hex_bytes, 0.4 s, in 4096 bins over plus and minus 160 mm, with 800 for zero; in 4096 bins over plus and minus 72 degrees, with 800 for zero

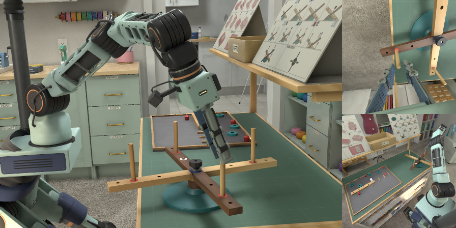R 96 279 839, 36 93 12, -31 -1 95, 28. Base. Camera 1204, -1 22 97, 100 4 0

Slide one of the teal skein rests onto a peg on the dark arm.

64B9996147968526E7CCD800800800
